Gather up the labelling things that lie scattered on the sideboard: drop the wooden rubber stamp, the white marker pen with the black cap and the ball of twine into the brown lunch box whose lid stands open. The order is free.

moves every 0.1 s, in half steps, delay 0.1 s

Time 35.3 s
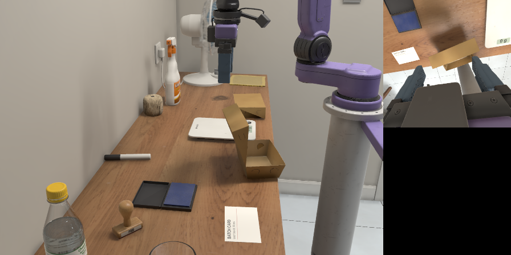C523 R522567494500600500515500599094e578481520

hold
R493506515
R482514537
R469524561501500502500
R460530579501500504500
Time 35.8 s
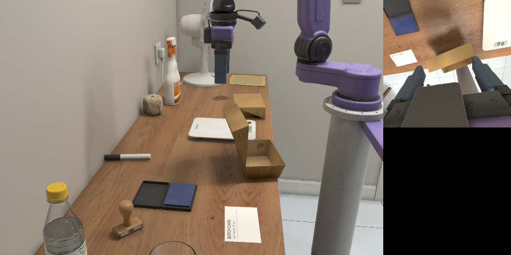C523 R520569500500600500515500599094e577482520

R455534590501500504500
R455534592502500506500
R455534592501500509500
R455534592501500509500
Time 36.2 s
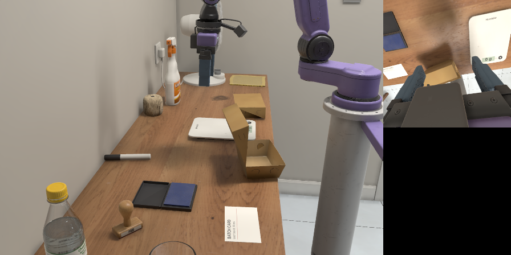C523 R510576519496600500515500599094e570483524

R453534591503500508500
R452534592503500508500
R452534592501500509500
R453534591501500509500
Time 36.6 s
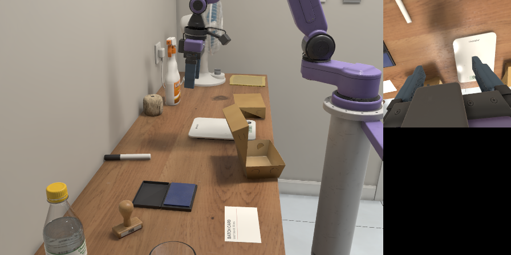C523 R500584540490600501515500599094e561487531

R453534591503500508500
R453534591503500508500
R453534591501500509500
R453534591500500507500
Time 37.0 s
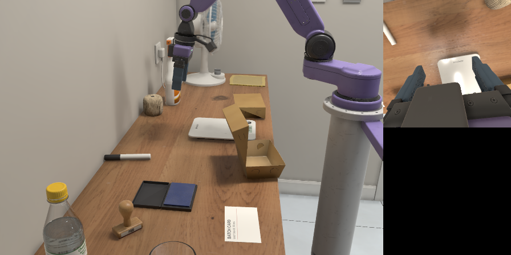C523 R489592560485599502515500599094e551494541

R455534592500500507500
R453534591503500508500
R453534591503500508500
R452536589501500509500
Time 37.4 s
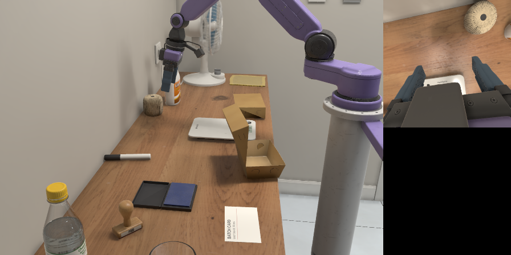C523 R479600580480598503515500599094e543505553

R452536589501502509500
R454536588502500506500
R458534576
R467532557501500502500
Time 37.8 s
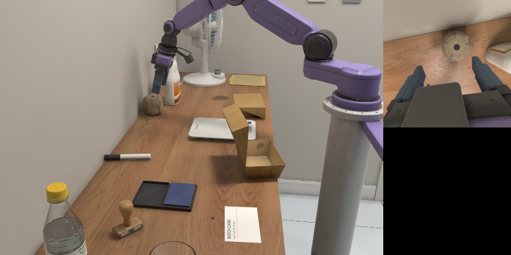C523 R469608600475597503515500599094e536521564

R478522532
R491508511
hold
hold
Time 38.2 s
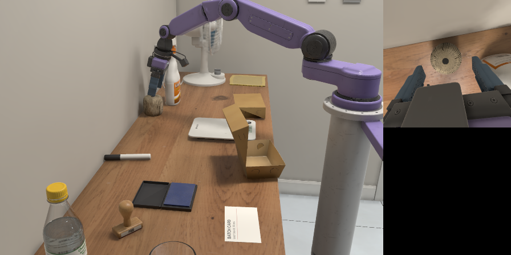C523 R466611606475597504515500599094e533533568

R499504498
R496526498501500502500
R492550496
R489554495
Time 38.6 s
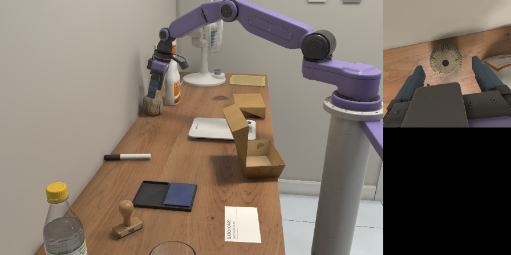C523 R465615606474597504515500599094e532534569

R490544500500502500460
R493526500500502500460
R497510499500500500460
hold
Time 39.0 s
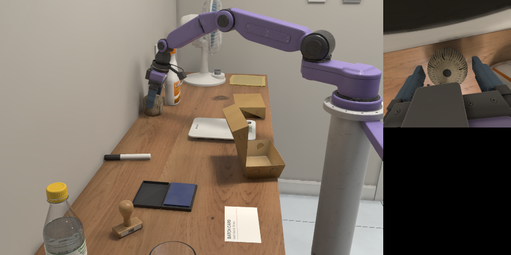C523 R463623605474597504516500599094e530541569

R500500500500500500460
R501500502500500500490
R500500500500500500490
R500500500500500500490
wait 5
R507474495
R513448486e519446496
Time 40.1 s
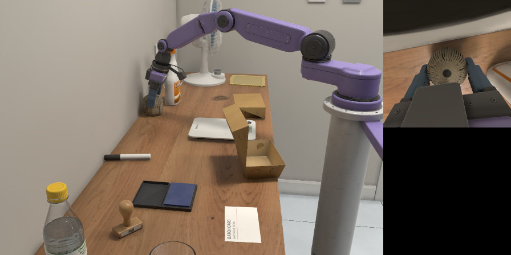C523 R463623605474597504515500599071e530542569

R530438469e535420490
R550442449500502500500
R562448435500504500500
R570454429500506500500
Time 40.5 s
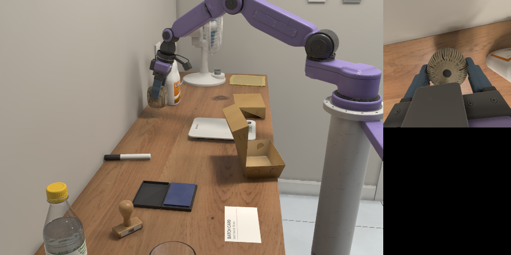C523 R470611599474596505516499599071e536525566

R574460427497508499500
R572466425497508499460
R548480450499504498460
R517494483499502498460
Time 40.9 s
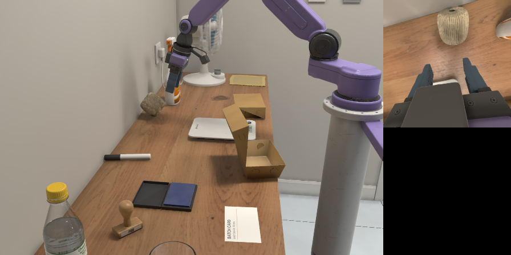C523 R485602583473596506521500598061e548505557

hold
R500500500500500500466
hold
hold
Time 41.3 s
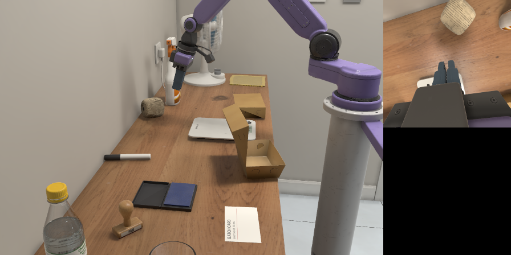C523 R488601581474596506522500597000e550503555

R490506517499492506540
R480512531499482513540
R476512536496472519540
R475510534495466525540e506528544
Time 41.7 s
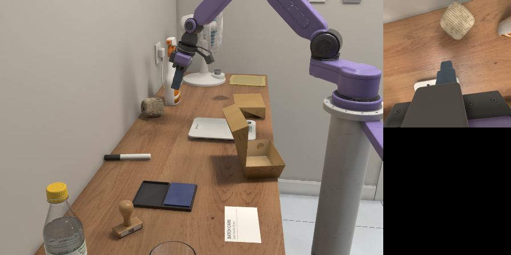C523 R486602584469595504516501599000e550505558

R473510535497462527540e503532547
R473512535497460527540e501540548
R475512534495460528540e499546552
R474510533496460529533e495550549
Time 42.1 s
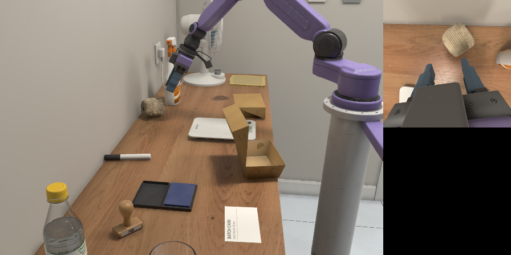C523 R480605592453588490488505599061e551513568

R474510533498460528500e490556548
R474512533497462527500e485564545
R474514530496470522500e482566537
R477516526497478517500e482562527
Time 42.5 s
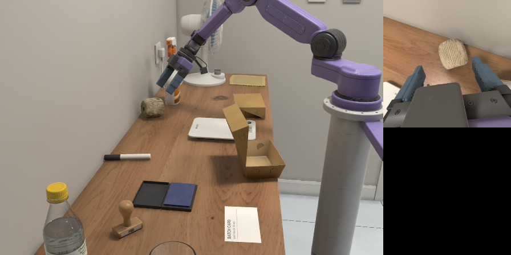C523 R474607599441576471458503591094e549525579

R486512515498488508500
R496504505501496502500
hold
hold
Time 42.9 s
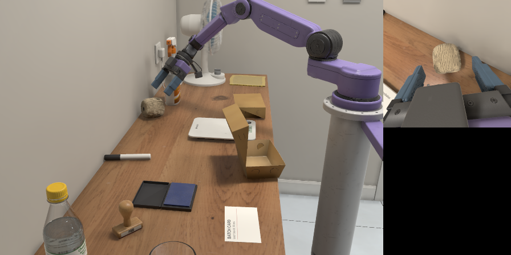C523 R471610602440571463448500586094e546534583

R495520493500502500500
R491542487
R487558485500504500500
R485560486
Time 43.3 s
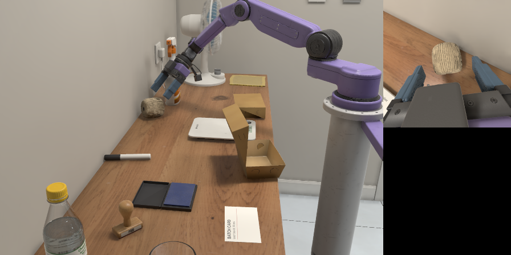C523 R470614601439571464449500586094e545536582

R486552487501502502500
R490536492
R493518497
hold
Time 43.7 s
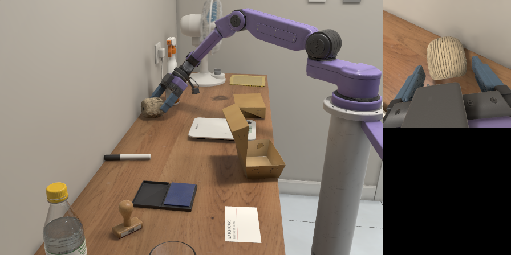C523 R467625599438570465451500587094e542544582

hold
R501500502500500500460
R500502500500500500460
R500502500500500500460
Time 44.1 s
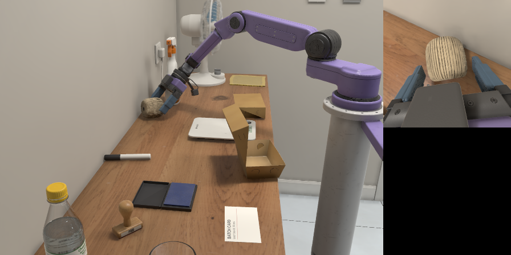C523 R467626599438570465451499587089e542545582

R500500500500500500460
R500500500499500498490
R500500500499500498490
R500500500500500500490
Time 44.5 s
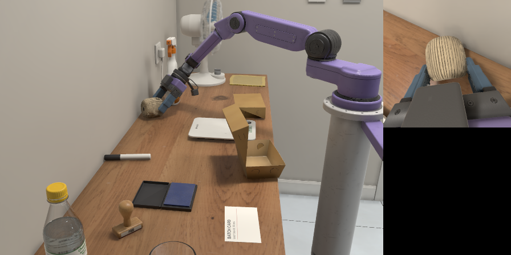C523 R467626599439571465451500587070e542545582

hold
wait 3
R516478491
R532456480
R547446462
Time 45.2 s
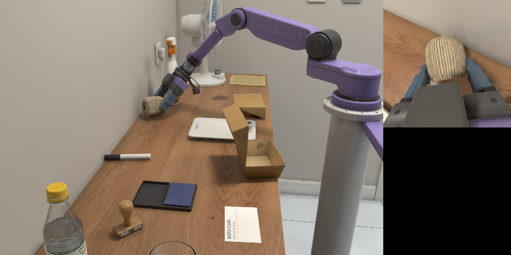C523 R469623597438571465451500587070e542542582

R560448446
R568452433501496497500
R572456425503490493500
R574460424510478486500
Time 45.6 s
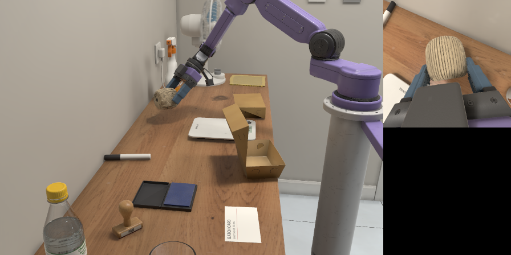C523 R483612585440572465450500586070e549522577

R575462426515466480500
R574466427519460475500
R571468431522456475500
R570468437525456476500
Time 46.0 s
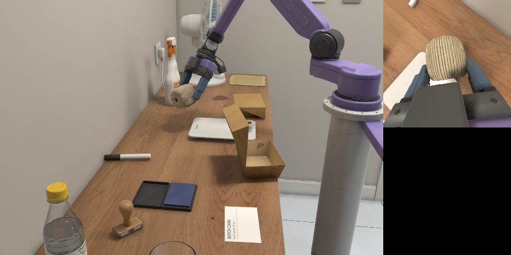C523 R499604569461584463430499571070e555505567

R569468438527456476500
R567468439530456479500
R565466440530454484500
R565466443531454486500
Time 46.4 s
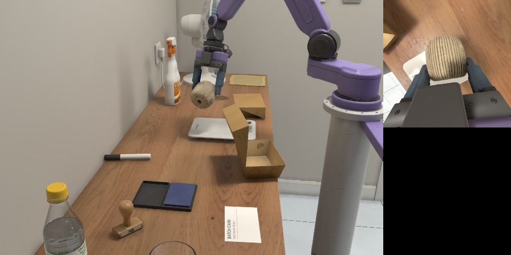C523 R514597555486595473410499544070e561493552

R565466443534456489500
R563466444535456490500
R561464443534456493500
R559464442534456496500
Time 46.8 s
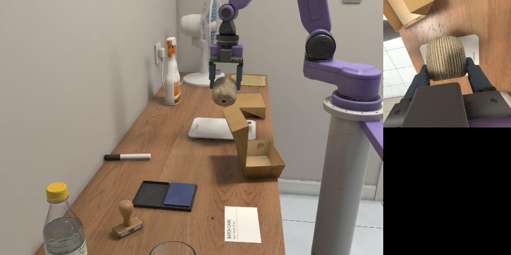C523 R529589543499600496401499512070e572484536

R557468441533458499500e583488465
R543476453528466502500e565496489
R529484465519476504500e544500501
R524488468514480503500e530500508
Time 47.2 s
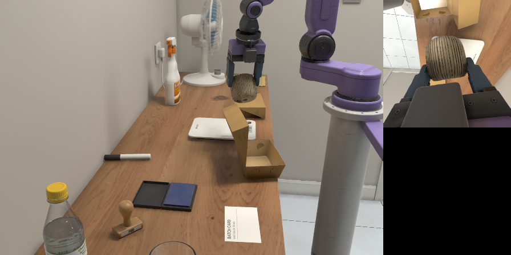C523 R539583532496598519401499483070e589481528

R523488470514480503500e521500517
R523490470515480504500e512500521
R524492464516478506500e503500515
R523494460516476506500
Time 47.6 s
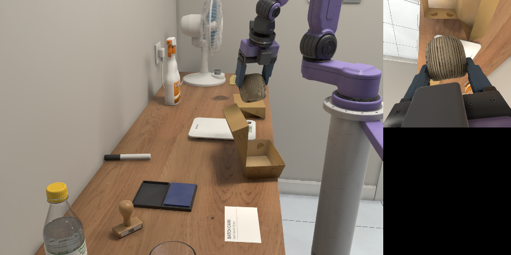C523 R545581525489595529405499468070e594481531

R522496458516476506500
R522504451518474509500
R521512439522468511500
R515524434525464515500
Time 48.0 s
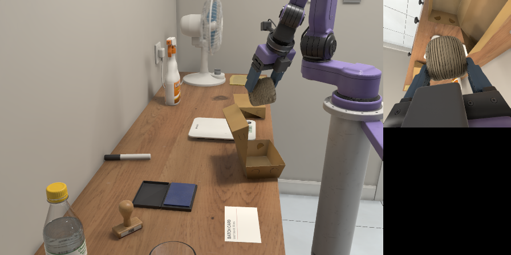C523 R549581515476589539413499450070e591481531

R504542432524462517500
R492560432523462518500e471532350
R483574437517466517500
R482578447512474514500
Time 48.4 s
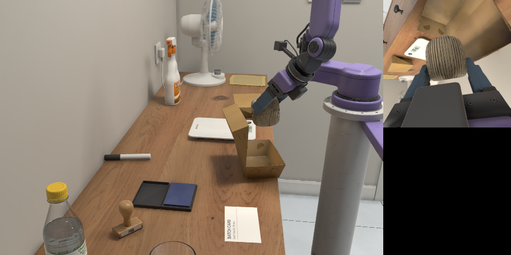C523 R549592500453576545431500427070e582485505

R488570462506484508500
R495554479502494503500
R499528491
hold
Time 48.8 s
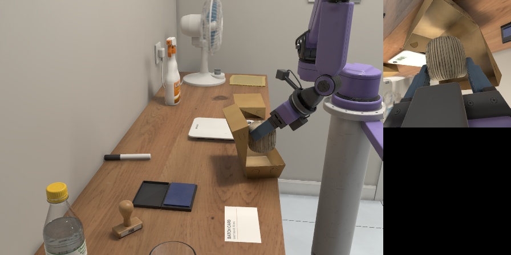C523 R547605493444571543439500421070e580498480

hold
hold
hold
R493520500
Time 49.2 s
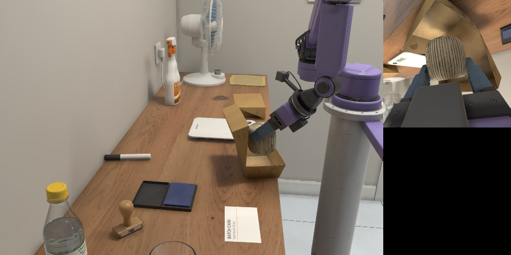C523 R547606493444571543439500421070e580498479

R489542498501500502500
R491556497
R495560496
R497552499
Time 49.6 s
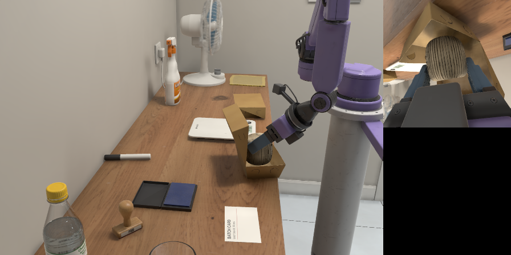C523 R545615492444570544439500421070e578506472

R500538500499500498510
R500520500499500498508
R500506500500500500500
hold
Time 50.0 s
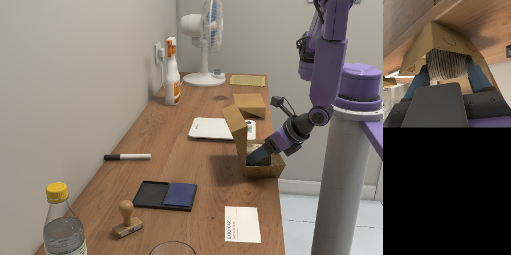C523 R545622492444570544439500421073e576514467

R500502500
hold
hold
hold
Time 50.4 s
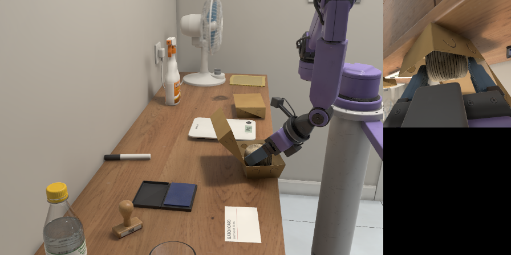C523 R545622492444570543439500421078e576515466

hold
hold
hold
R515480487
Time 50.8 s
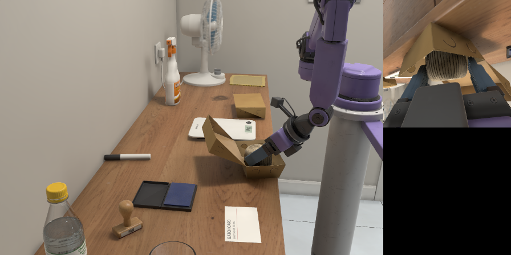C523 R545622492444571543439500421078e576515466

R531460474500500500481
R532442456
R525430441
R497438429497502499500e494448512
